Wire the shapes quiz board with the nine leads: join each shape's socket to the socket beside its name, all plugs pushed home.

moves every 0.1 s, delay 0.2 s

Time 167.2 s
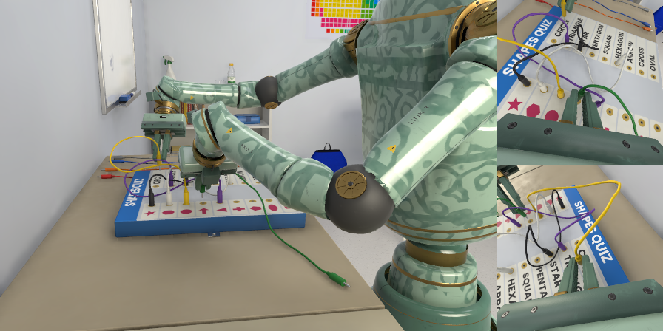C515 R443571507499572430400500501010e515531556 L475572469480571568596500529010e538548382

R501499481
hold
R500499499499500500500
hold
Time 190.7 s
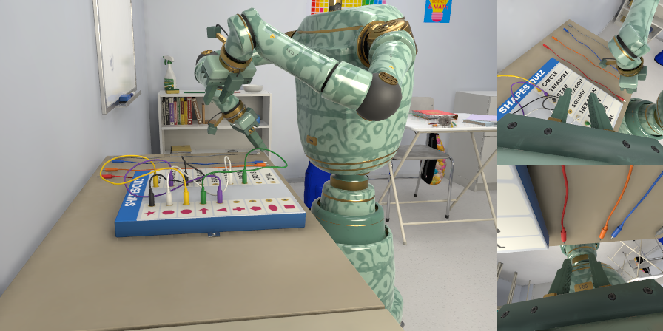C515 R512573559560577520469500595030e467514617 L479530506462571560584500554030e564522456

R506521495500513494500
R503514498500507497500
hold
hold
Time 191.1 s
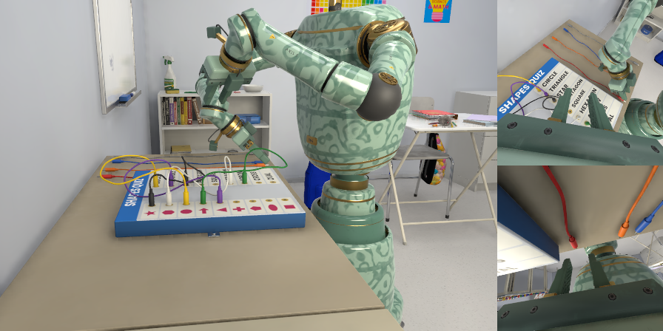C515 R514581556571570508489500599030e469523621 L479530506462571560584500554030e564522456

hold
R500509498500501500491
R501518496500502500500
R502520497
R501516499
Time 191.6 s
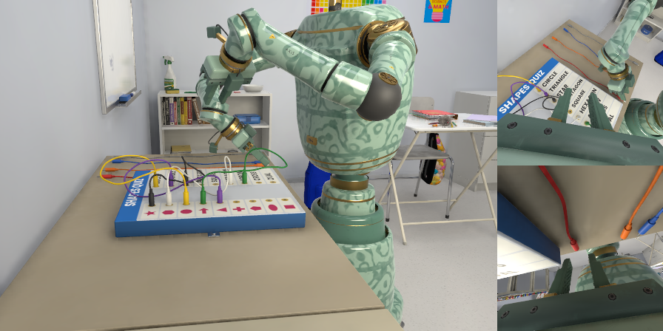C515 R514584555571570507490500600021e470525620 L479530506462571560584500554030e563522456

R500509500
R500502500
hold
hold
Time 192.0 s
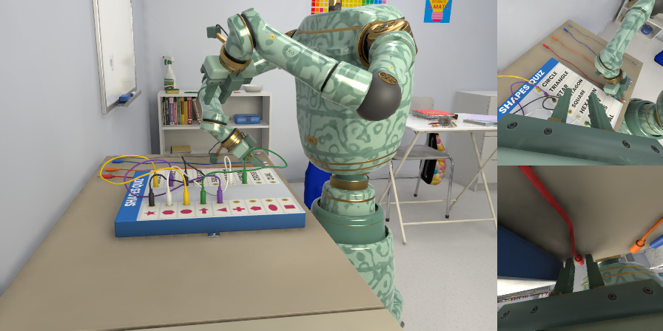C515 R515589555571570507491500600021e471528619 L479530506462571560584500554030e564522456

R500502500500501501479
hold
hold
hold
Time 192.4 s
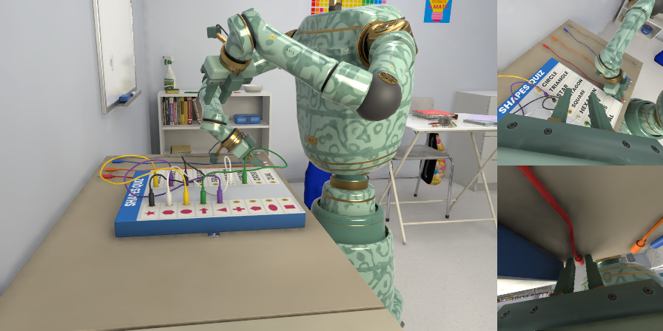C515 R514589554571570506491501600010e471528620 L479530506462571560584500554030e564522456

R500496501501498501500
R500485501500495502500
R501476499499489502500
R500477499500481503500
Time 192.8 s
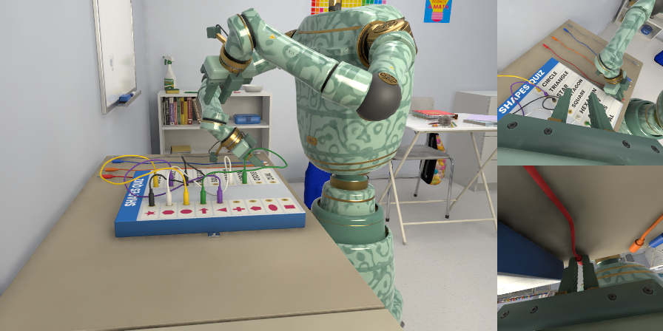C515 R514586555569571508488500599010e471526619 L479530506462571560584500554030e563522456

R500480497499476504500
R500482496498474505500
R500483495498475505500
R500483494497475506500
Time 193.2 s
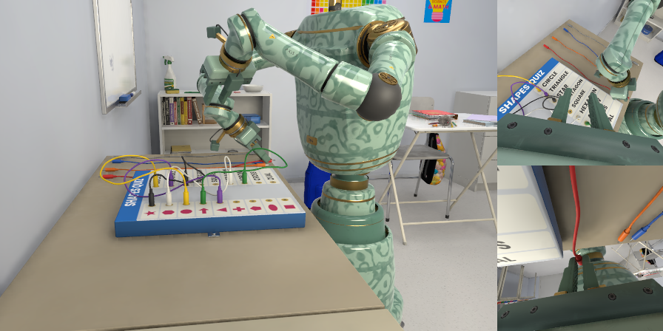C515 R514577553559576529456501590010e471517607 L479530506462571560584500554030e564522456

R501483494496475506500
R501484494495476505500
R501485493494476505500
R501484492492476506500e507489486
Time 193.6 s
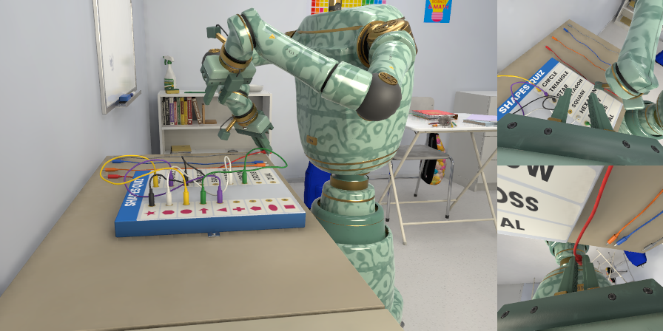C515 R515570551538582542426500567010e475509595 L479530506462571560584500554030e563522456

R501484492491477506500
R501485491490478505500
R501486489488479505500
R502487487486480504500
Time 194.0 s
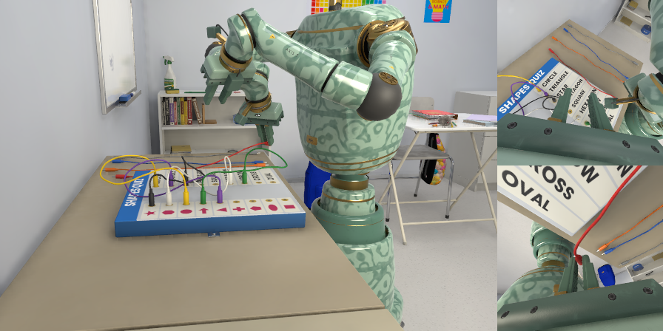C515 R515563547515590540407500536010e478504590 L479530506462571560584500554030e564522456

R502491484484481503500
R502496481482482502500e499517504
R502499479480484502500e499526507
R502500477479487501500
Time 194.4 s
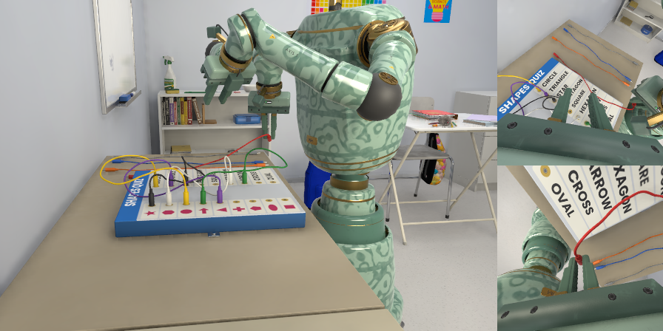C515 R516559540502598519400500507010e478506591 L479530506462571560584500554030e564522456

R503503478477490499500
R503510481475493498500
R502516485474497498500
R501520489475500498500e515561537
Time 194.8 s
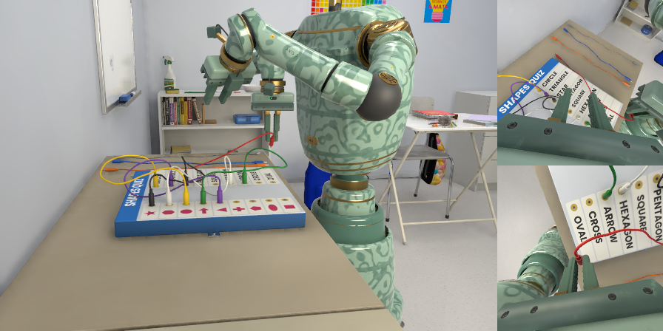C515 R517561530502599485400500490010e478523598 L479530506462571560584500554030e564522456

R501521488474502498500
R501518485475505499500
R500513479475507499500
R500507473476508500500
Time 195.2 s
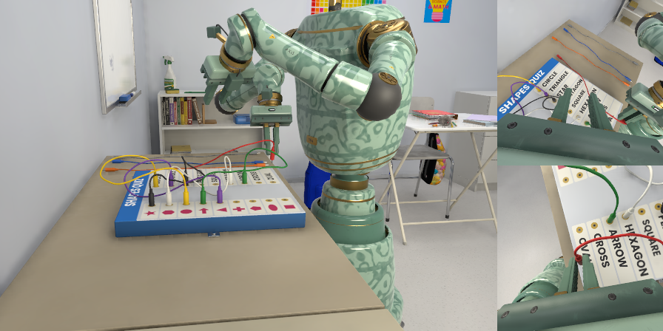C515 R516570524503586449400500493010e486547613 L479530506462571560584500554030e564522456

R500503471483507500500
R500501471
R500500477498501500500
R501500490
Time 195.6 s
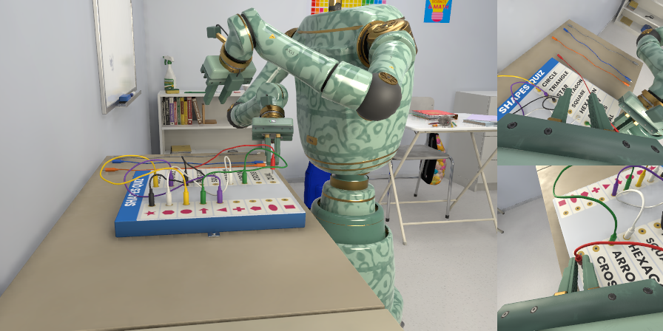C515 R516572511498571430400499502010e494555615 L479530506462571560584500554030e564522456

hold
hold
hold
hold
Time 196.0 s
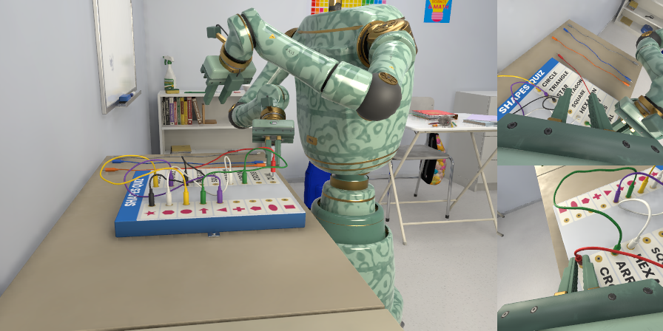C515 R516571509498571429400499502010e494555613 L479530506462571560584500554030e563522456

R500501500
hold
hold
hold
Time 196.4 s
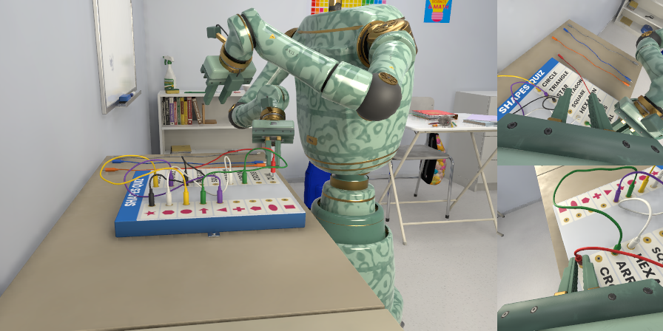C515 R516572509498571429400499502010e494555613 L479530506462571560584500554030e564522456

hold
R501504500
R501507499
R501507500
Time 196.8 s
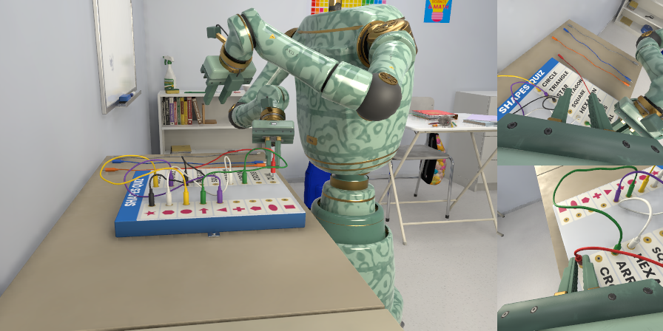C515 R516573509498571429400499502010e495555613 L479530506462571560584500554030e564522456

R501507500
R500506500
R500505500
R501503501
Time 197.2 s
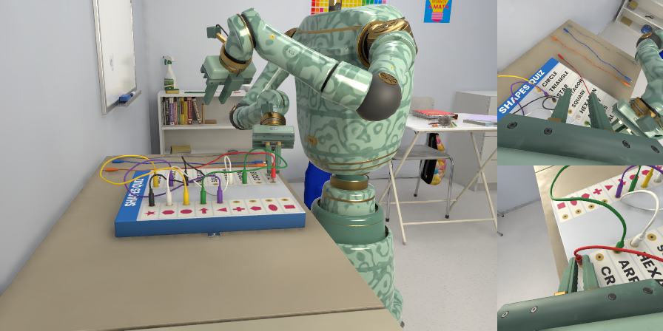C515 R516576508498571429400499502010e496556613 L479530506462571560584500554030e564522456

hold
hold
hold
R501505501
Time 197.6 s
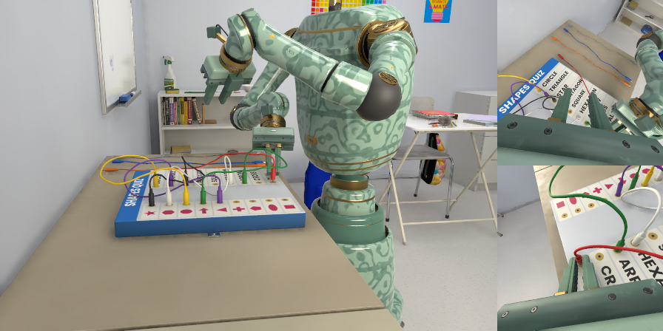C515 R516577508498570429400499502010e496556614 L479530506462571560584500554030e564522456

R501509501
R501511501
R501512500501500499500
hold
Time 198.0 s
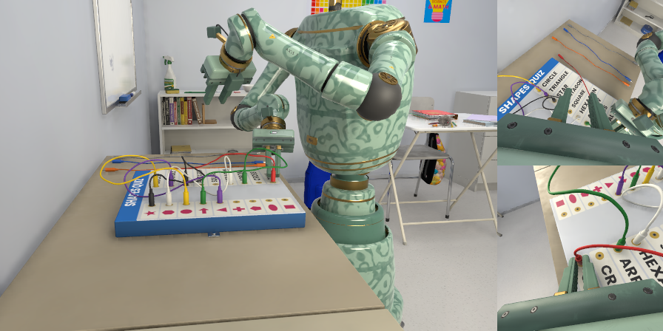C515 R516578508498570428400499502010e496557615 L479530506462571560584500554030e564522456

hold
R501504501
R501500501
R501501500
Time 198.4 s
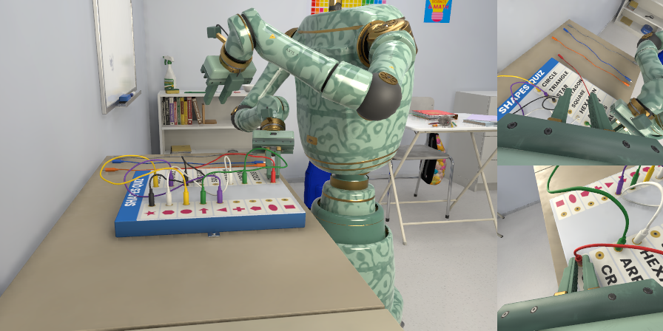C515 R516578508498569428400500503010e497557615 L479530506462571560584500554030e564522456

R501503500
hold
hold
R501503501501500500512
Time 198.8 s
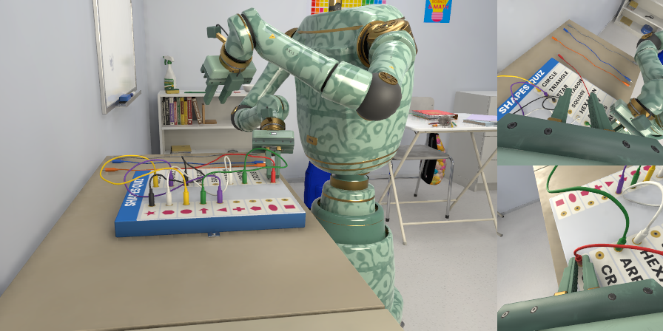C515 R516578508498570429400500503010e496557615 L479530506462571560584500554030e563522456

hold
hold
hold
R500498501
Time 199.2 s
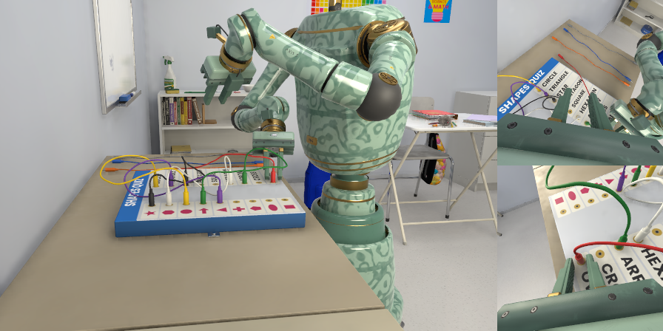C515 R516579509498570429400500502022e497557615 L479530506462571560584500554030e564522456

R499490510500500499500
R496482520501499499500
R484482529505495499500
R469485534509491500500
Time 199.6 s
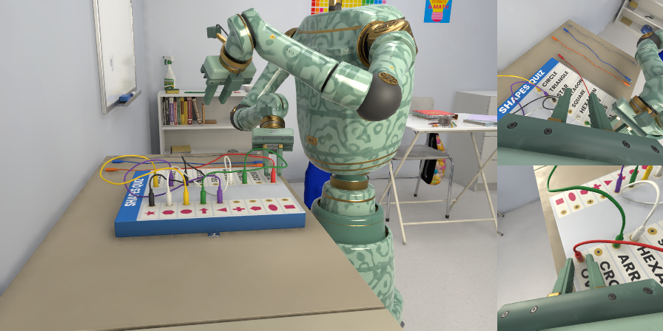C515 R515575513499571430400500502022e494557618 L479530506462571560584500554030e564522456

R457491535512487501500
R452495533515484501508
R450497531517483502500
R449498530518482504500 L499499501499501500500
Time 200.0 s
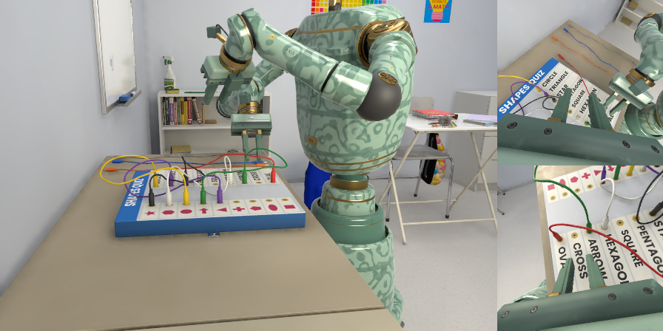C515 R498571528509582444401500484022e479543627 L479530506462571560584500554030e564522456

R451499528518482505500 L490499508497505498500
R453499527517482506500 L479500516494510497500
R454499527516481508500 L472500520490515496500
R456500526516482509500 L471499521487519495500
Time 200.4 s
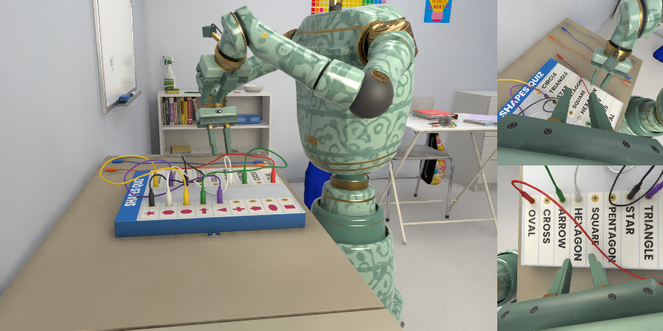C515 R476571540514595471410500457030e470528628 L474530509469574559588500547030e555520459

R458499525516482510500 L472499521486520496500
R458499525515482511500 L475499520486520497500
R458500525514482513500 L479499519485520498500
R458500525513482514500 L484499519485521499500
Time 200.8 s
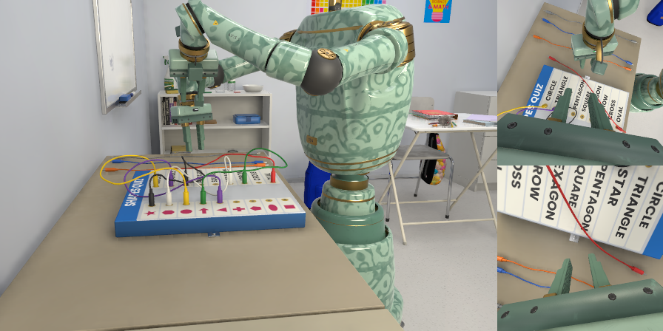C515 R457571551505600496425501434030e467519624 L462530518491587549598500518030e532508474

R458500524511482515500 L490499518485521501500
R458501525511481515500 L494499517485520502500
R458502525510482516500 L497502515485520503500
R456503526508482517500 L498506514485521504500
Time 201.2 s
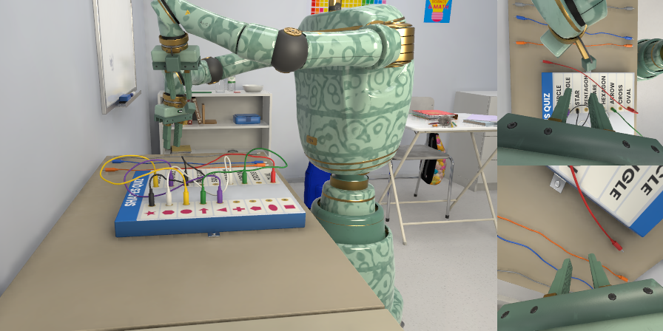C515 R438571561482598512447501415030e467517624 L456530526504596529599500486030e521499490

R454504527507482517500 L495510512486521505500
R452504527506482518500 L492513510487520506500
R451505528504482518500 L490516508487520507500
R451506529503482517500 L487518508488520508500
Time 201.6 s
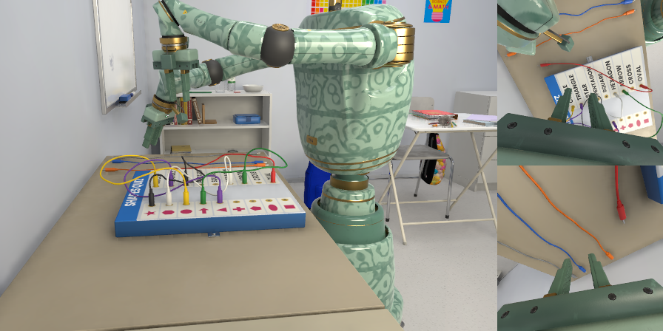C515 R417572573454588514472501404030e467520633 L454534531503600506589500455030e516499500

R451507529502484516500 L484519509489521509500
R455510526501486514500 L481520509489521511500
R470515517499490510500 L479521509490520512500
R484519509499494506500 L477522509491520512500
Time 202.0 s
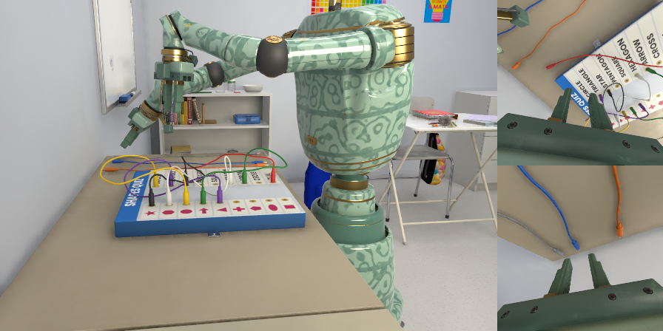C515 R395576585434575504495501400030e468522644 L447543535489599489571500429030e515506507

R494512503 L476523509492520512500
L475524510493521513500
L476525511495521514500
R501500500500500501500 L477526511496521515500
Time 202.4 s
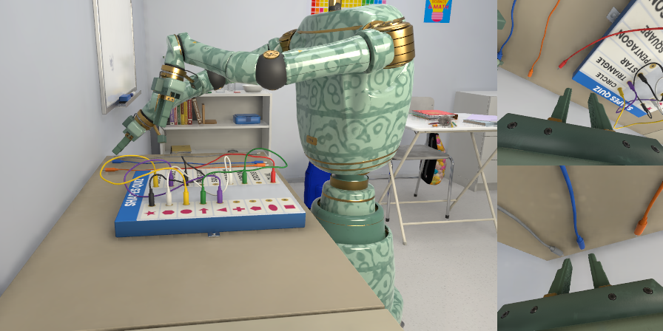C515 R391581587430572500500501400030e469524645 L436553539467593483545499411030e516514512

L479528510496521515500
L481530510498521515500
L484533510500520515500
L488534509500519515500
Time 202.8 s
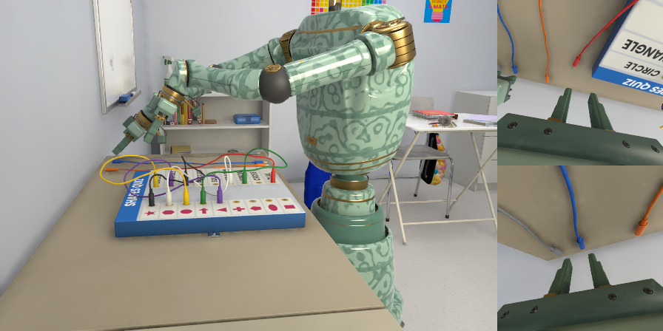C515 R391581588430571501500501400030e469524645 L426566543443582491515500401030e519523509

L492532506501515511500
L496527503501509506500
L499516501501504503500
hold
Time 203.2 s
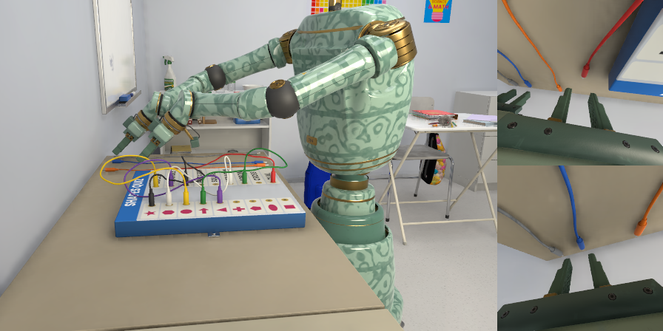C515 R391581587430571500500501400030e469524645 L421579546431572505493499400030e522530508

hold
hold
R501510497499500500500 L502509498501496501500
R501519494 L503518497501493501500
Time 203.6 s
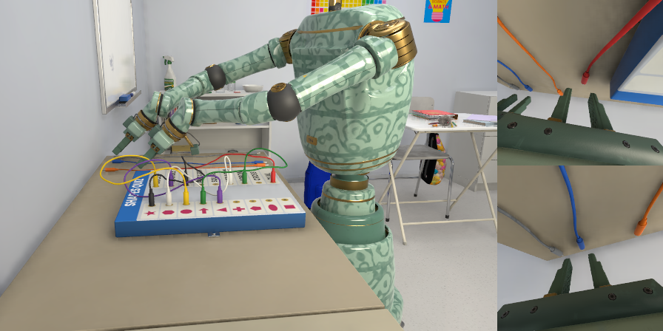C515 R391581587430571500500501400030e469524645 L421581546430571506491500400030e523531508

R500519495 L502519498
R500515498 L501515499500498500500
R501509500 L501509500
hold
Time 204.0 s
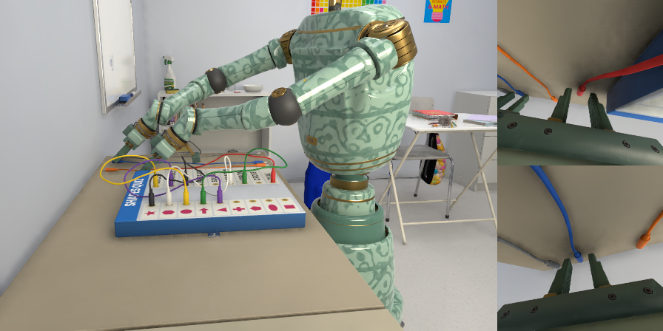C515 R391589586430571500500500400030e470528641 L422589545429571502498501400030e524534511

hold
R501504501500500499470 L500502500500500499470
hold
hold
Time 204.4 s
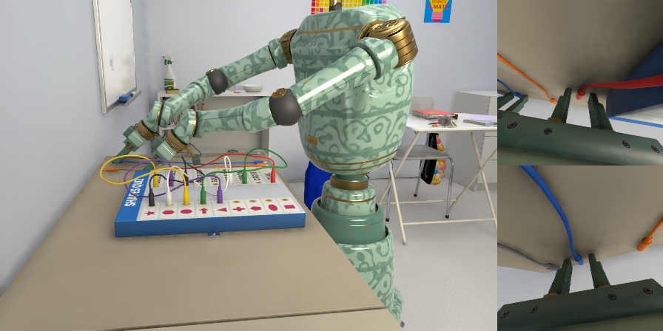C515 R391589586429570500500499400019e470528641 L422589545429570502499501400019e524534511

R500504500
R500502500 L500500500
R500490500500501498500 L501488500
R500473500500503496500 L503472497500498499500
R501453499499508493500 L511458489500494498500
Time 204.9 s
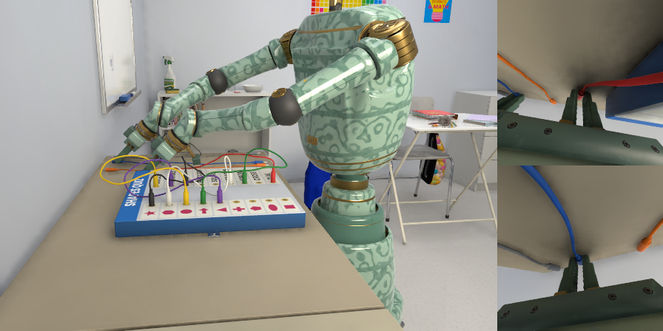C515 R391589586429571500500499400010e470527642 L422589545429571502499501400010e524534510

R504445496499513489500 L520452482500491497500
R513446489498517485500e489471477 L525451477500489495500
R523450481497519483500e491471470 L528451473500487493500
R533463474496520483500e495477466 L530453472500486493500e501482478
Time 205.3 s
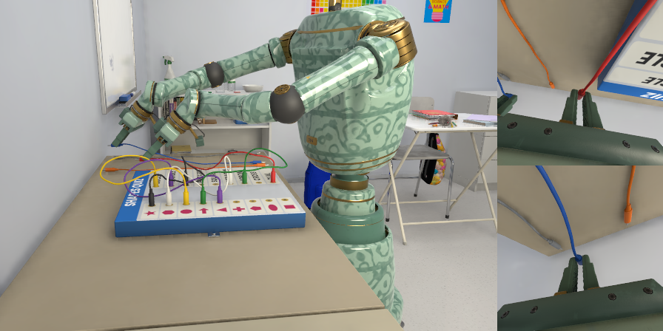C515 R392569584440580508485499401010e466517637 L428570540432573495509501400010e525530498

R539475470495520484500 L530454472501485492500
R540484468493520484500 L532457470502483491500
R541489468491521484500 L534459468503482490500
R541492468490521485500 L536462466504481489500
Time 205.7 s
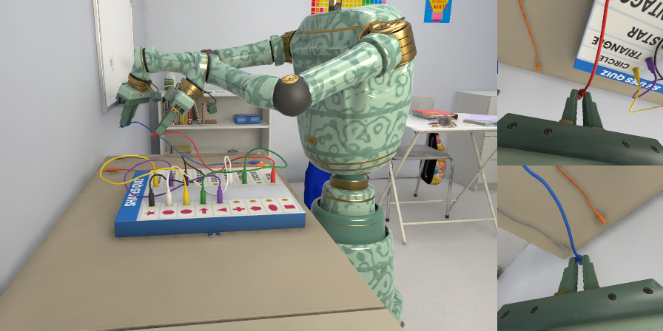C515 R407555573465593515457499410010e465509624 L442550528443580483530501405010e526522489

R540494469489520485500 L538467464505481488500
R539495470488520486500 L541473462506480488500
R539497470487520488500 L543477461508478487500
R539500470486520489500 L543483461510478487500
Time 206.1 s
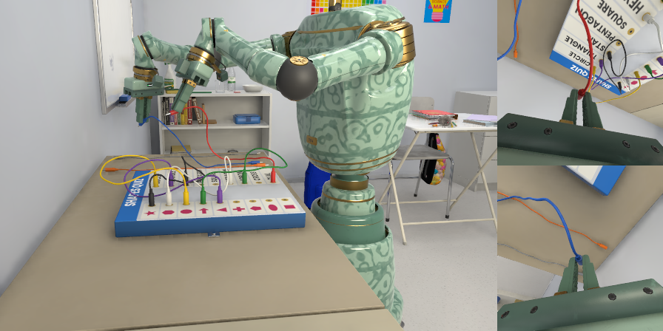C515 R425552559492599507431499428010e466506617 L458534513462589476555501417011e530509477

R539502470485521489500 L543488461511478488500
R540503469484521490500 L543492462512478489500
R541505469483520492500 L543495462514478489500
R541508469482520493500 L542499463515479490500
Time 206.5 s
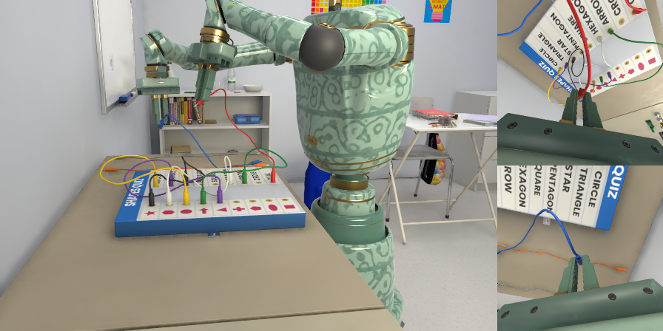C515 R442552546507599486412499453010e466511620 L477528496485597482579501439011e543495462

R541510468482521494500 L541502464515479492500
R543512466482520496500 L540505464516479493500
R543516466482520498500 L539508465517480494500
R537526467482520499500 L539513467517480495500
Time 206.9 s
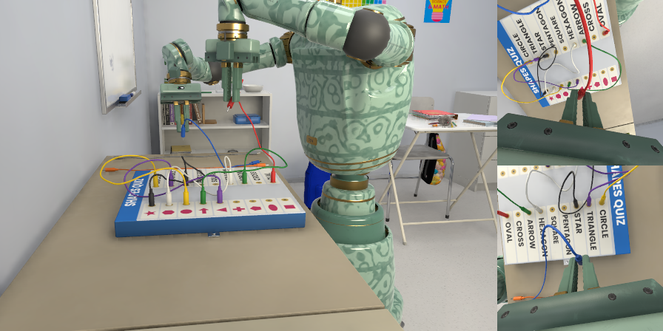C515 R459556532507591458402499482010e468523625 L495528480500600502595501467011e563494451

R527533468483518500500 L536519469517480497500
R512530462484516501500 L531528472517480498500
R498522456487513502500 L527536476517481499500
R493512459493508502500 L522544482517481501500
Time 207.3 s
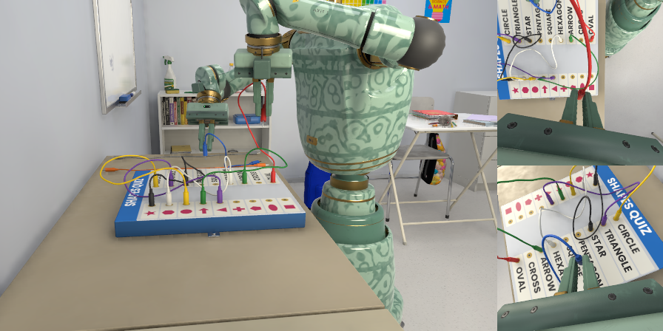C515 R473568518493577437401500510010e477540622 L512535465500596529600501498011e585500447

R494504468497503501500 L517550487517481503500
R496500483 L510553494516482504500
L503552502515482505500
L492539520513484506500
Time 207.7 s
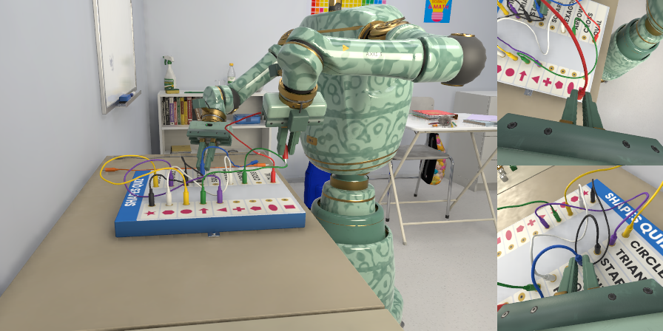C515 R471572502486571431402500520010e482542611 L520556458486584552596499527011e600506447

L483523536511487505500
L481510537507492503500
L484502530
L491499518
